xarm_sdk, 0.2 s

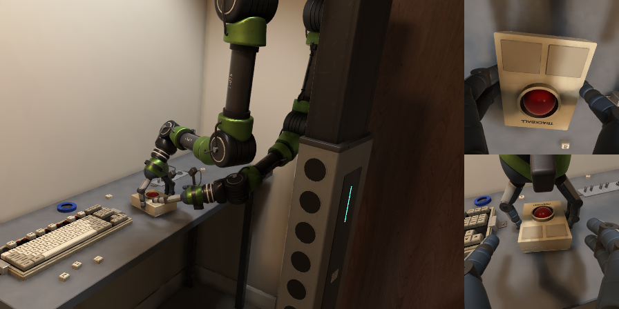R 329 201 884, 94 -4 -34, -4 -100 0, 111, tips 0 -65 145, 12 64 147, -12 64 147. L 415 195 838, 0 -1 -100, 4 100 -1, 89, tips 0 52 144, 12 -53 146, -12 -53 146. Base. Camera -537 1038 1417, 58 -76 -30, -78 -62 8
right.set_servo_cartesian([329.1, 200.9, 884.0, -179.4, -70.0, -3.1])
right.set_gripper_position(750)
right.move_thumb(0.0, -64.6, 145.3)
right.move_index(11.5, 63.8, 146.7)
right.move_middle(-11.5, 63.8, 146.7)
left.set_servo_cartesian([415.2, 195.5, 837.9, -179.5, 0.1, 177.8])
left.set_gripper_position(597)
left.move_thumb(0.0, 52.4, 143.8)
left.move_index(11.5, -53.3, 146.3)
left.move_middle(-11.5, -53.3, 146.3)
base.move(0.0, 0.0, 0.0)

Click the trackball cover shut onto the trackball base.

right.set_servo_cartesian([328.9, 201.0, 883.8, -179.3, -70.0, -3.1])
right.set_gripper_position(752)
right.move_thumb(0.0, -64.8, 145.3)
right.move_index(11.5, 63.7, 146.9)
right.move_middle(-11.5, 63.7, 146.9)
left.set_servo_cartesian([415.2, 195.9, 835.1, -179.5, 0.2, 177.8])
left.set_gripper_position(498)
left.move_thumb(0.0, 0.7, 130.8)
left.move_index(11.5, -10.2, 140.0)
left.move_middle(-11.5, -9.6, 139.4)
base.move(0.0, 0.1, 0.0)
